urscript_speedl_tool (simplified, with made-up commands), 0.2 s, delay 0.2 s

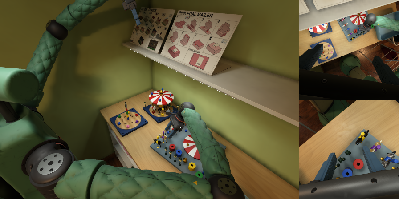R 94 752 685, -51 86 -8, -15 0 99, 58. L -65 134 920, 33 94 -12, 6 -15 -99, 110. Base. Camera 968, -2 58 82, 100 4 0

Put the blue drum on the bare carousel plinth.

right: speedl(in_tool([-0.205, -0.043, 0.068, -0.34, 0.40, 0.37]), a=5)
right: rq_move(121)
left: speedl(in_tool([0.001, -0.002, 0.001, 0.00, 0.00, 0.00]), a=5)
left: rq_move(0)
set_base([0.000, 0.000, 0.00])
